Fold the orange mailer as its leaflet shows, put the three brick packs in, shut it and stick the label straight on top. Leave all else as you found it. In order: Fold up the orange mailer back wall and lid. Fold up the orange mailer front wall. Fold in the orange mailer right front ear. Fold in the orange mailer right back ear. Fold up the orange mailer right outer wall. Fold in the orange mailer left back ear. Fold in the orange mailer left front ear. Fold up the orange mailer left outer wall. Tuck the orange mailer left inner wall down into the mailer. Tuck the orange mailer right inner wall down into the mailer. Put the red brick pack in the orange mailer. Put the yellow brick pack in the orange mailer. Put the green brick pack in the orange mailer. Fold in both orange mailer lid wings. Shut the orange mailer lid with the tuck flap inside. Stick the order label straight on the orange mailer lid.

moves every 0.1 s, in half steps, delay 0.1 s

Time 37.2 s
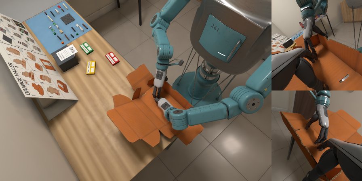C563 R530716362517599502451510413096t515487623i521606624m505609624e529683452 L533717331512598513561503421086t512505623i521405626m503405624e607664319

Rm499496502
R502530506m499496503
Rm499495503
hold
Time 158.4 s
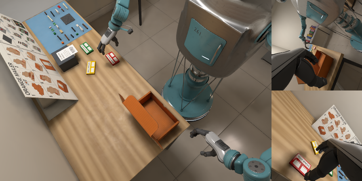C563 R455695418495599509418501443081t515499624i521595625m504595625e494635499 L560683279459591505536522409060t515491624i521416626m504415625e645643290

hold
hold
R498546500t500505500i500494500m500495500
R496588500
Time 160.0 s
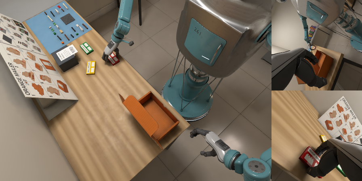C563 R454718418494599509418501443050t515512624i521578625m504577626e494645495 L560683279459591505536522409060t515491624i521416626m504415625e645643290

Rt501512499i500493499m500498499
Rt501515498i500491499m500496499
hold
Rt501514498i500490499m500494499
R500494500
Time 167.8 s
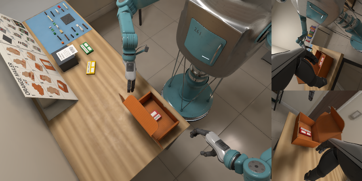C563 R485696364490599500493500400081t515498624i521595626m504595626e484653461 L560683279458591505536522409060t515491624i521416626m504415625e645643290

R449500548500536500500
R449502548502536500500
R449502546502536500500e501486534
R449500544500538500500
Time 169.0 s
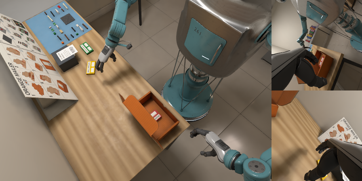C563 R451696391494599508422500437081t515498624i521595626m504595626e486650475 L560683279459591505536522409060t515491624i521416626m504415625e645643290

R443500526500536500500
R443500524500536502500
R443502520502536502500
R443504518502536500500e491498472
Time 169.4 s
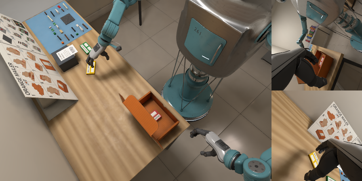C563 R439697397496599509408500461081t515498624i521595626m504595626e485650472 L560683280459591505536522409060t515491624i521416626m504415625e645643290

R442504514500536500500
R440502512500536502500
R442502508500536502500
R456504507500528500500
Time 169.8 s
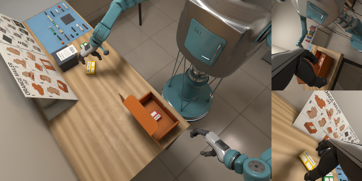C563 R426697400499599510401501487081t515498624i521595626m504595626e483650463 L560683280459591505536522409060t515491624i521416626m504415625e645643290

R478502503500514500500
hold
hold
hold
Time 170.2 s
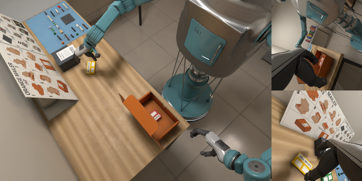C563 R422698401501599510400501497081t515498624i521595626m504595626e483651461 L560683279459591505536522409060t515491624i521416626m504415625e645643290

R500540502t500505500i500497500m500495500
R500578504
R502584502500498500500i500497500m500495500
R500566500t500504500i500497500m500495500
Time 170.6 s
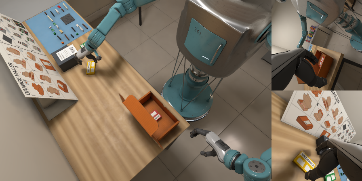C563 R422708401501599511400501497074t515503624i521592626m504590626e485655460 L560683279459591505536522409060t515491624i521416626m504415625e645643290

R500546500t500504500i500497500m500495500
R500532500t500504500i500497500m500495500
R500518502t500504500i500497500m500495500
Rt500504500i500497500m500495500
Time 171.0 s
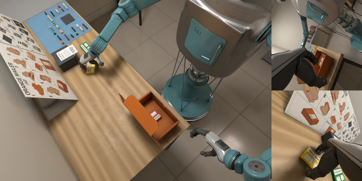C563 R422717401500599511400501496066t515506624i521589626m504585626e486658459 L560683279459591505536522409060t515491624i521416626m504415625e645643290

Rt500504500i500497500m500495500
R500500500t500504500i500497500m500495500
Rt500504500i500496500m500494500
Rt500504500m500494500
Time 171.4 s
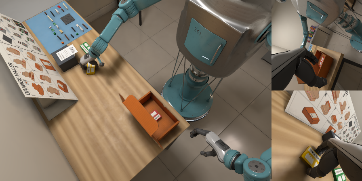C563 R422718401500599510400500496056t515511624i521585626m504579626e486658459 L560683279459591505536522409060t515491624i521416626m504415625e645643290

Rt500499500i500496500m500499500
Ri500496500
Ri500496500
Ri500495500
Ri500495500
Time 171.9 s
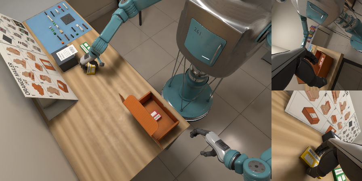C563 R422718401500599510400500496053t515511625i521580626m504577626e486658459 L560683279459591505536522409060t515491624i521416626m504415625e645643290

Ri500494500
Ri500494500
Rt500503500i500498500m500498500
Rt500509499i500496499m500497499
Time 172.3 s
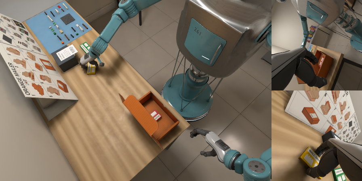C563 R422718401500599510400500496051t515510624i521575626m504576626e486658459 L560683279459591505536522409060t515491624i521416626m504415625e645643290

Rt501514499i500493499m500495499
Rt501515498i500492498
Rt501515499i500490498m500494499
Ri500489498
R500494500
R500464500500496500500
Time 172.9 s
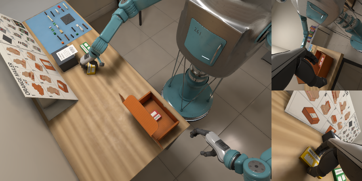C563 R422718401500599511400501496047t515513625i521574625m504574625e486658459 L560683279459591505536522409060t515491624i521416626m504415625e645643290

R500436500500492500500e487470522
R506442498500482500500
R510464494500470500500
R516478492500464500500
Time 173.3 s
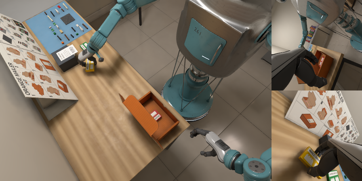C563 R423707401499599510401500486047t515512625i521574625m504574625e484653464 L560683279458591505536522409060t515491624i521416626m504415625e645643290

R522482491500464500500
R530484487500464500500
R537484483500464500500
R541484479500466498500
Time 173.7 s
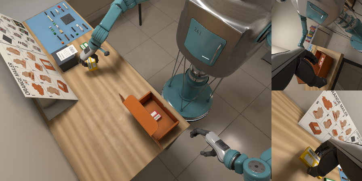C563 R428703399495599510408500460047t515512625i521574625m504574625e485651471 L560683279458591505536522409060t515491624i521416626m504415625e645643290

R547486477500466498500
R551486475500464500500
R555488474500464500500
R557490470500464498500
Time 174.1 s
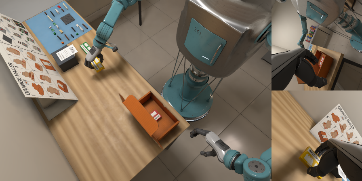C563 R437700394493599509420500440047t515512625i521574625m504574625e485650473 L560683279459591505536522409060t515491624i521416626m504415625e645643290

R561490468500464498500
R563490466498464500500
R565492464498466500500e496496496
R565494462500466498500
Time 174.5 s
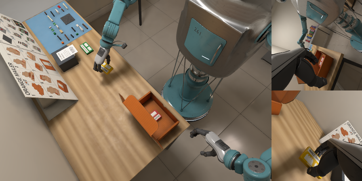C563 R450698387491599506439500421047t515512625i521574625m504574625e485649475 L560683279459591505536522409060t515491624i521416626m504415625e645643290

R567494458500464498500
R567494456500464500500
R567494456500464500500
R567496454500464498500
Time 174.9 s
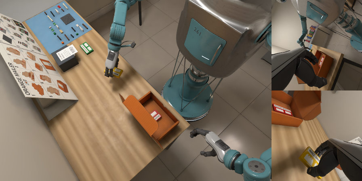C563 R464697379490599504462500408047t515512625i521574625m504574625e485650472 L560683279459591505536522409060t515491624i521416626m504415625e645643290

R565496452500464500500
R563496452500466500500
R561498452500466498500
R558498450500464498500
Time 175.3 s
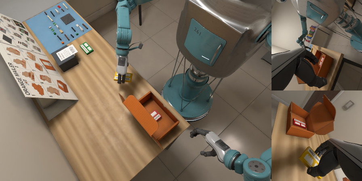C563 R480696367489599502490500400047t515512625i521574625m504574625e484653461 L560683279459591505536522409060t515491624i521416626m504415625e645643290

R556498446498464500500
R554500444498464500500e500500444
R552500442500464500500
R550500433500466500500
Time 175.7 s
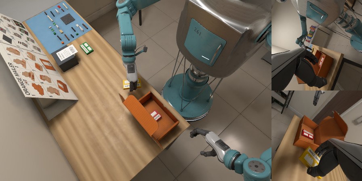C563 R490696357490599498514500401047t515512625i521574625m504574625e484653453 L560683279459591505536522409060t515491624i521416626m504415625e645643290

R550500425500466500500
R548500417500464500500
R549500415500464500500
R546498417498464500500
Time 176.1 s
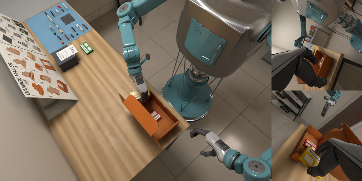C563 R502696339491599496543501410047t515512625i521574625m504574625e488653430 L560683279459591505536522409060t515491624i521416626m504415625e645643290

R544502421498466500500
R540516427500474500500
R536536437500484500500
R525560459498492500500
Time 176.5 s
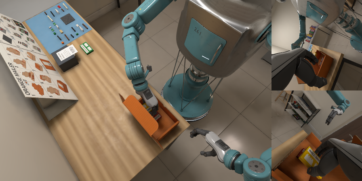C563 R511697324492600494560500420047t515512625i521574625m504574625e494652415 L560683279459591505536522409060t515491624i521416626m504415625e645643290

R513576478
R504566494
R500542498
R500518500
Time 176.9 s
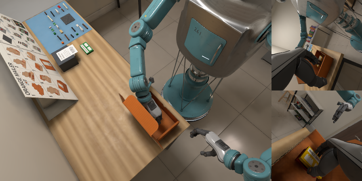C563 R515712318493600493563500423047t515512625i521574625m504574625e503657409 L560683279459591505536522409060t515491624i521416626m504415625e645643290

hold
Rt502515498i499491499
hold
Rt501511499i499493499m500496499
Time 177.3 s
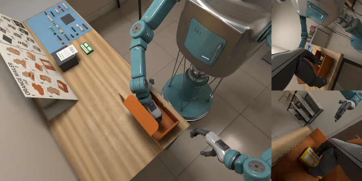C563 R515713318492599493563500423047t516513625i521574626m504574626e503658409 L560683279459591505536522409060t515491624i521416626m504415625e645643290

R500500500t500504500i500497500m500499500
Rt499499500i501500500m500501500
Rt499499500i501501500
Rt499498500i500502500m500502500
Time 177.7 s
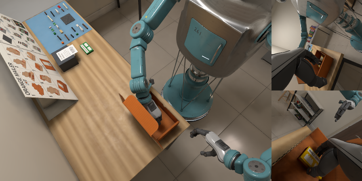C563 R515713318492599493563500422050t516511625i521575626m504575626e503658409 L560683279459591505536522409060t515491624i521416626m504415625e645643290

Rt500498500m500502500
Rt500495500i500507500m500507500
Rt500493500i500511500m500511500
Rt500497500
Rt500500499i500504499
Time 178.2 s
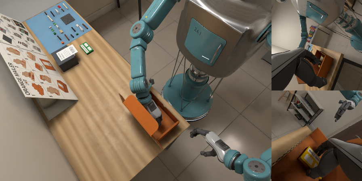C563 R515713318492599493563500422062t515506625i521583626m504583626e503658409 L560683279459591505536522409060t515491624i521416626m504415625e645643290

hold
Rt500501500
R500498500
R500484500
R498466502
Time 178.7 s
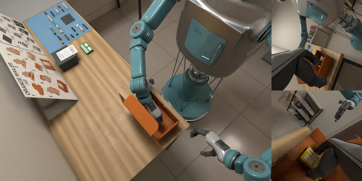C563 R515713318492599493563500422066t515506624i521587625m504587626e503658409 L560683279459591505536522409060t515491624i521416626m504415625e645643290

R494442506e474472507
R492428514
R485440528502504500500
R479464541502510500500
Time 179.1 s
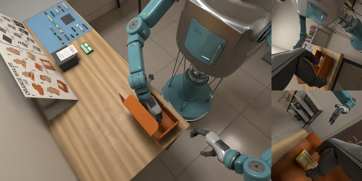C563 R514702319492599493563500422066t515506624i521587625m504587626e498653411 L560683279459591505536522409060t515491624i521416626m504415625e645643290

R468482557500516500500
R460492571500520500500
R453494585500520498500
R449496593500520498500
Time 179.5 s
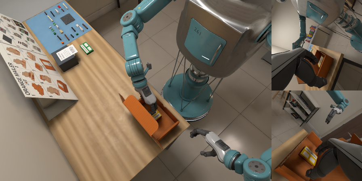C563 R507697331491599494554500416066t515506624i521587625m504587626e490653424 L560683279458591505536522409060t515491624i521416626m504415625e645643290

R443498592500522500500
R441500590502522500500e477490597
R444500580502520500500e483484588
R444500570502520500500
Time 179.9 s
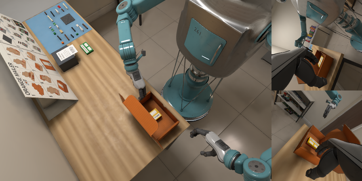C563 R495696351490599495540500408066t515506624i521587625m504587626e484653445 L560683280458591505536522409060t515491624i521416626m504415625e645643290

R444500564500522500500
R444500564500524500500
R444500562500522500500
R446500560502522500500
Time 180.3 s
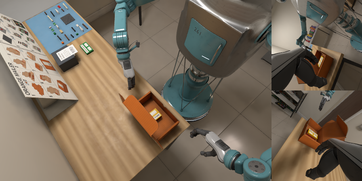C563 R483696366490599497525500403066t515506624i521587625m504587626e483650461 L560683279458591505536522409060t515491624i521416626m504415625e645643290

R446502560502524500500
R446500560500524500500
R446500560500522500500
R446500558500522500500
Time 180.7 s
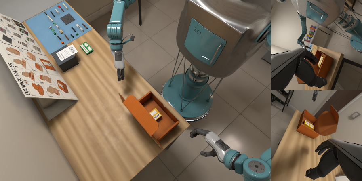C563 R471696379490599499508500400066t515506624i521587625m504587626e484647474 L560683279458591505536522409060t515491624i521416626m504415625e645643290

R448502558500522500500
R448500558500524500500
R448502560502524500500
R446502558502522500500
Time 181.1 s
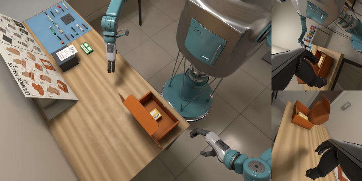C563 R460696392490599501491500400066t515506624i521587625m504587626e486643484 L560683279458591505536522409060t515491624i521416626m504415625e645643290

R448500556500522500500
R450500557500524500500
R450500557500524500500
R450502555500522500500
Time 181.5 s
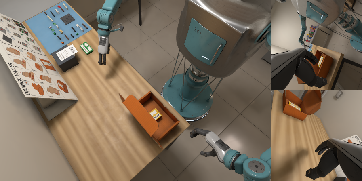C563 R449696404490599503474500404066t515506624i521587625m504587626e489639491 L560683279458591505536522409060t515491624i521416626m504415625e645643290

R450502555500522500500
R450502555500524500500
R452502553500524500500
R452502553502522502500
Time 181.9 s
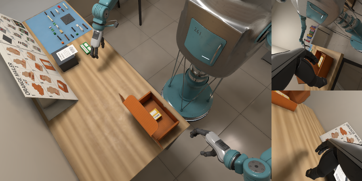C563 R438696416491600504458500409066t515506624i521587625m504587626e491636495 L560683279458591505536522409060t515491624i521416626m504415625e645643290

R452502553502522502500
R452502551500524500500
R454502551500524500500
R454502551500522500500e500492502
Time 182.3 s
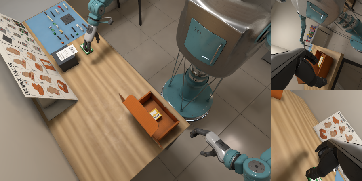C563 R428697427492599506443500418066t515506624i521587625m504587626e492635497 L560683279458591505536522409060t515491624i521416626m504415625e645643290

R457502549500522500500e498492500
R457502547500524502500
R457504547502524502500
R461502543502520500500
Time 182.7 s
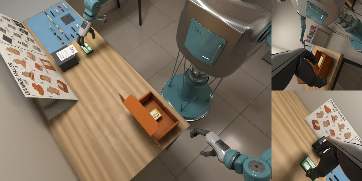C563 R418697438493600507429500429066t515506624i521587625m504587626e492634497 L560683279459591505536522409060t515491624i521416626m504415625e645643290

R475500525500512500500
R492500510
hold
R500500500
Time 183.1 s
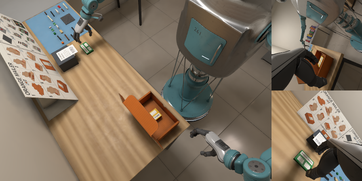C563 R413698444494599508423500436066t515506624i521587625m504587626e491634496 L560683280459591505536522409060t515491624i521416626m504415625e645643290

R498506498
R496530498
R492556498
R490562494
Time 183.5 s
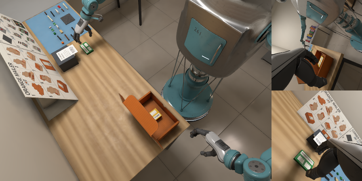C563 R413700444494599508423500436066t515506624i521587625m504587626e491635496 L560683279458591505536522409060t515491624i521416626m504415625e645643290

R488554492
R490544492
R492538494
R494534496
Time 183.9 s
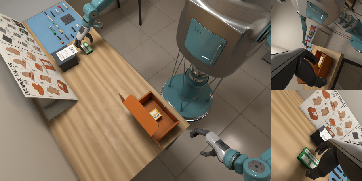C563 R410713442494599508423500436066t515506624i521587625m504587626e489643489 L560683279459591505536522409060t515491624i521416626m504415625e645643290

R498528498
R500516498
hold
R500500500
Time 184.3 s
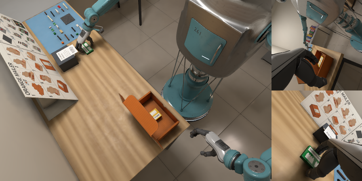C563 R410718442494599508423500436066t515506624i521587625m504587626e489645487 L560683279459591505536522409060t515491624i521416626m504415625e645643290

hold
Rt500503500i500497500m500497499
Rt500505500i500494500m500495499
Rm500495500
Rt500504500i500495500m500495500
Rt500504500i500495500m500495500
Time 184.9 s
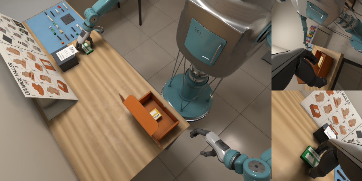C563 R410718442494599508423500436057t515510624i521582625m504583625e489645487 L560683279459591505536522409060t515491624i521416626m504415625e645643290

Rt500504500i500495500m500495500
Rt500504500i500495500m500495500
Rt500499500i500501500m500495500
Rt500503500i500499500m501500500
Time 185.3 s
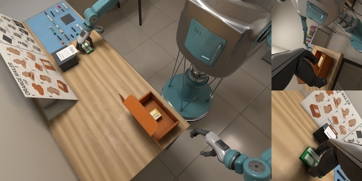C563 R410718442494599508423500436050t515513625i521577625m504578625e489645487 L560683279459591505536522409060t515491624i521416626m504415625e645643290

Rt500509499i500496499m500500499
Rt500515498i500492499m500498499
Rm500496499
Rt501513498i500491499m500494499
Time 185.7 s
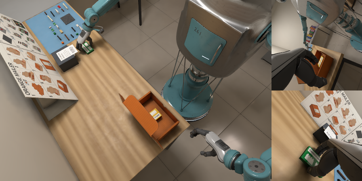C563 R410718442494599508423500436047t515515624i521577625m504578625e489645487 L560683279459591505536522409060t515491624i521416626m504415625e645643290

Ri499490499
hold
hold
hold
